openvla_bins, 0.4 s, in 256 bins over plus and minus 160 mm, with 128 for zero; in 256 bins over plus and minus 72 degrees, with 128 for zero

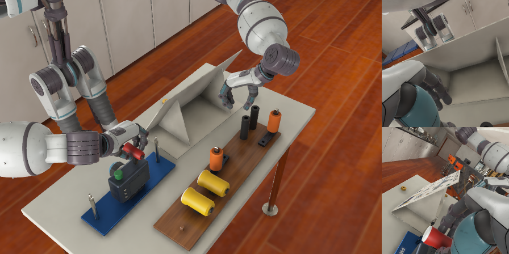R -180 72 1197, 19 52 83, 60 -74 32, 24, tips 21 34 153, 34 79 155, 9 79 154. L 166 -81 1318, 1 72 70, 95 22 -24, 34, tips 22 -31 154, 34 -85 155, 9 -85 155. Base. Camera 1080, 0 -71 -70

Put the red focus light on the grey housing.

128 141 141 128 128 128 18 128 128 128 128 128 128 128 128 128 128 128 128 128 128 128 72 128 128 128 128 128 128 128 128 128 128 128 128
